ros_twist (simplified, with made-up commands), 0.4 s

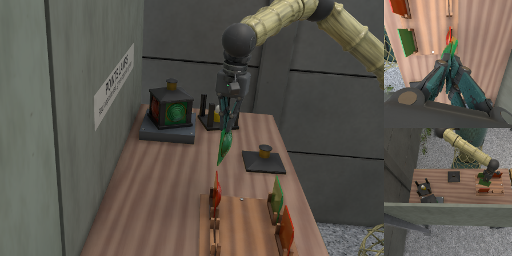R 738 185 1133, 1 0 -100, 98 -21 1, 4. Base. Camera 718 1209 1572, 10 -90 -41, -99 -15 8

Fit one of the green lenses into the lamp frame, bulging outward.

twist: {linear: {x: 0.016, y: -0.286, z: 0.006}, angular: {x: 0.00, y: -0.01, z: -0.51}}
gripper: {position: 0.000}
cmd_vel: {linear: {x: 0.000, y: 0.000}, angular: {z: 0.000}}
